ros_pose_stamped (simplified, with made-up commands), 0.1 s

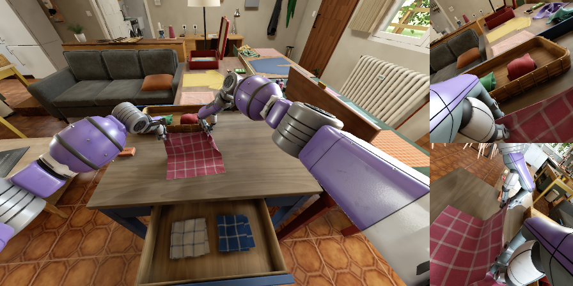R 646 -20 924, -1 -2 -100, 17 99 -2, 0, tips 14 42 124, 23 47 125, 3 51 128, -13 47 122. L 639 169 906, 7 -13 -99, -100 -7 -6, 0, tips 13 -41 125, 19 -50 125, 4 -50 126, -13 -47 122. Base. Head -5 45. Camera 163 -7 1330, 70 -6 -71, -9 -100 0
right_pose: {position: {x: 0.6459, y: -0.0198, z: 0.9240}, orientation: {x: -0.083, y: -0.996, z: 0.011, w: 0.002}}
right_gripper: {position: 0.0000}
right_thumb: {thumb_x: 0.0138, thumb_y: 0.0422, thumb_z: 0.1242}
right_index: {index_x: 0.0226, index_y: 0.0470, index_z: 0.1245}
right_middle: {middle_x: 0.0035, middle_y: 0.0513, middle_z: 0.1279}
right_ring: {ring_x: -0.0127, ring_y: 0.0467, ring_z: 0.1215}
left_pose: {position: {x: 0.6390, y: 0.1694, z: 0.9064}, orientation: {x: 0.729, y: -0.680, z: 0.070, w: 0.026}}
left_gripper: {position: 0.0000}
left_thumb: {thumb_x: 0.0126, thumb_y: -0.0410, thumb_z: 0.1248}
left_index: {index_x: 0.0188, index_y: -0.0503, index_z: 0.1255}
left_middle: {middle_x: 0.0041, middle_y: -0.0500, middle_z: 0.1262}
left_ring: {ring_x: -0.0128, ring_y: -0.0472, ring_z: 0.1219}
base: {forward: 0.0000, left: 0.0000, turn_left: 0.000}
head: {pan: -0.087, tilt: 0.786}

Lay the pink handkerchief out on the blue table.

right_pose: {position: {x: 0.6337, y: -0.0221, z: 0.9200}, orientation: {x: -0.066, y: -0.997, z: 0.050, w: 0.002}}
right_gripper: {position: 0.0005}
right_thumb: {thumb_x: 0.0165, thumb_y: 0.0592, thumb_z: 0.1175}
right_index: {index_x: 0.0201, index_y: 0.0380, index_z: 0.1201}
right_middle: {middle_x: 0.0045, middle_y: 0.0414, middle_z: 0.1229}
right_ring: {ring_x: -0.0127, ring_y: 0.0475, ring_z: 0.1220}
left_pose: {position: {x: 0.6261, y: 0.1677, z: 0.9036}, orientation: {x: 0.726, y: -0.681, z: 0.098, w: -0.002}}
left_thumb: {thumb_x: 0.0165, thumb_y: -0.0601, thumb_z: 0.1172}
left_index: {index_x: 0.0196, index_y: -0.0375, index_z: 0.1204}
left_middle: {middle_x: 0.0047, middle_y: -0.0424, middle_z: 0.1221}
left_ring: {ring_x: -0.0128, ring_y: -0.0477, ring_z: 0.1219}
head: {pan: -0.087, tilt: 0.789}
